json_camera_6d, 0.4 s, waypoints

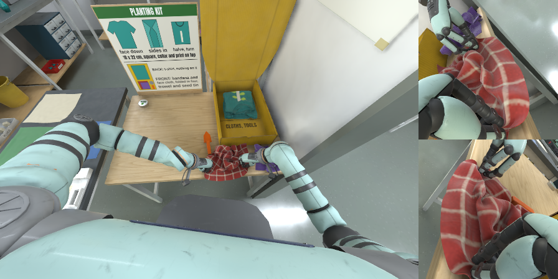R 169 123 684, 1 53 85, -93 -30 19, 0, tips 13 32 105, 19 41 105, 3 43 105. L -14 145 673, 0 53 85, -94 28 -17, 0, tips 12 -31 105, 18 -41 105, 4 -40 105. Base. Head 7 55. Camera 1441, -1 -53 -85
{"right": {"position": [0.169, 0.123, 0.684], "rotation": [-0.356, 0.796, -0.489, -0.934, -0.299, 0.194], "gripper": 0.000, "thumb": [0.013, 0.032, 0.105], "index": [0.019, 0.041, 0.105], "middle": [0.003, 0.043, 0.105]}, "left": {"position": [-0.014, 0.145, 0.673], "rotation": [0.327, 0.803, -0.498, -0.945, 0.279, -0.171], "gripper": 0.000, "thumb": [0.012, -0.031, 0.105], "index": [0.018, -0.041, 0.105], "middle": [0.004, -0.040, 0.105]}, "base": [0.000, 0.000, 0.000], "head": [0.116, 0.968]}

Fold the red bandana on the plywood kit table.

{"right": {"position": [0.171, 0.111, 0.665], "rotation": [-0.356, 0.795, -0.491, -0.934, -0.299, 0.194], "gripper": 0.000, "thumb": [0.014, 0.046, 0.100], "index": [0.017, 0.034, 0.102], "middle": [0.003, 0.040, 0.104]}, "left": {"position": [-0.018, 0.130, 0.654], "rotation": [0.331, 0.800, -0.500, -0.944, 0.286, -0.167], "gripper": 0.000, "thumb": [0.014, -0.043, 0.101], "index": [0.017, -0.033, 0.102], "middle": [0.004, -0.037, 0.103]}, "base": [0.000, 0.000, 0.000], "head": [0.116, 0.968]}
